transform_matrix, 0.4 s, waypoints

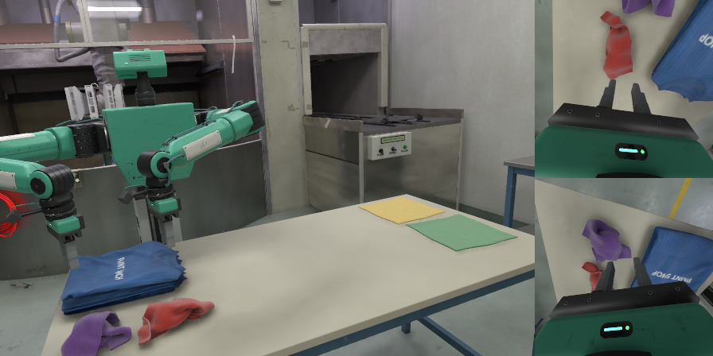R 575 -327 1007, -2 0 -100, -96 -30 2, 36. L 627 -95 1017, 3 1 -100, -99 -10 -3, 30. Base. Camera 1546 -249 1383, -87 44 -23, 46 88 -7
right matrix: 0.296 -0.955 -0.018 0.575 -0.955 -0.296 0.002 -0.327 -0.008 0.016 -1.000 1.007; gripper: 0.036
left matrix: 0.098 -0.995 0.027 0.627 -0.995 -0.098 0.008 -0.095 -0.005 -0.027 -1.000 1.017; gripper: 0.030
base: 0.000 0.000 0.000

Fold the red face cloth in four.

right matrix: 0.669 -0.743 -0.010 0.644 -0.743 -0.669 -0.002 -0.294 -0.006 0.009 -1.000 0.983
left matrix: 0.286 -0.957 0.049 0.608 -0.958 -0.285 0.030 -0.069 -0.015 -0.056 -0.998 0.969
